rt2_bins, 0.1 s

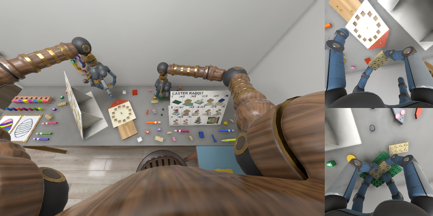R 674 -120 73, 0 0 -100, 90 43 0, 25, tips 0 -19 175, 39 0 178, 0 26 174, -37 0 178. L 696 289 247, -5 -2 -100, -33 94 0, 57, tips 0 37 178, 115 0 177, 0 -39 178, -115 0 177. Base. Camera 104 -11 855, 48 -9 -87, -18 -98 0

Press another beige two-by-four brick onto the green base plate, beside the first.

0 128 147 128 129 126 139 241 128 128 128 128 128 128 128 128 128 128 128 128 128 128 128 128 128 128 200 128 128 128 128 128 128 128 128 128 128 128 128 128 128 128
